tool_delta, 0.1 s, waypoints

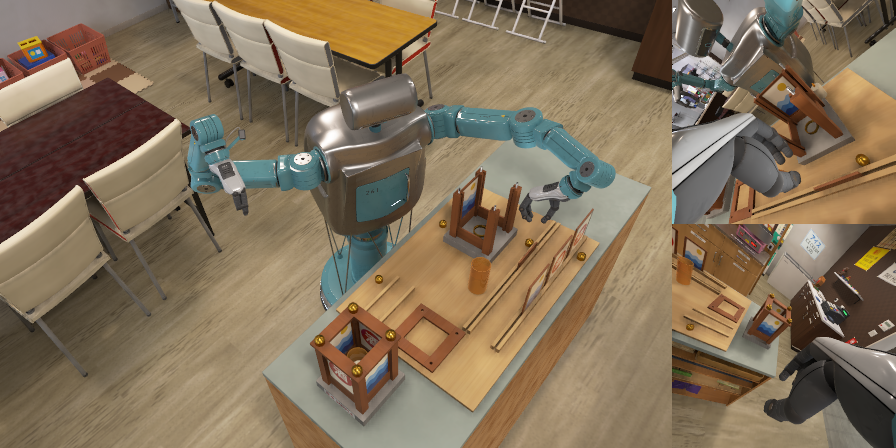R -348 946 985, 0 100 0, 42 0 -91, 20, tips 15 22 124, 15 71 126, 7 43 74. L 471 1092 1006, -4 100 -9, 89 0 -45, 22, tips 15 -28 124, 21 -65 125, 4 -65 125. Base. Camera 2101, -7 73 68, 100 10 0

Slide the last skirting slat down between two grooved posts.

R500501500500500500501t500500500i501500500m499500499 L502501530500500511501t500500500i500501500m500501500 B500500500
